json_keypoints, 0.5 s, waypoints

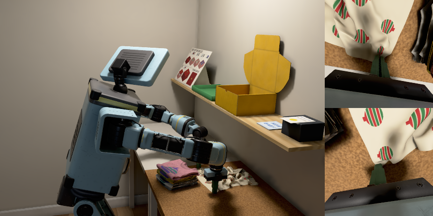R 533 -133 814, 0 0 -100, 100 1 0, 0. L 547 139 827, 0 -1 -100, -100 1 0, 3. Base. Camera -94 -1472 1636, 24 94 -25, 97 -24 1
{"right": {"points": [532.9, -132.8, 933.6, 522.7, -133.0, 813.6, 542.7, -132.8, 813.5]}, "left": {"points": [547.2, 140.0, 946.6, 535.7, 139.4, 826.6, 558.5, 139.3, 826.6]}, "base": [0.0, 0.0, 0.000]}

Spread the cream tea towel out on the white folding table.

{"right": {"points": [532.1, -134.0, 943.3, 514.0, -134.6, 823.4, 549.0, -134.2, 823.2]}, "left": {"points": [547.2, 139.6, 947.0, 534.4, 139.1, 827.0, 559.9, 138.9, 827.0]}}
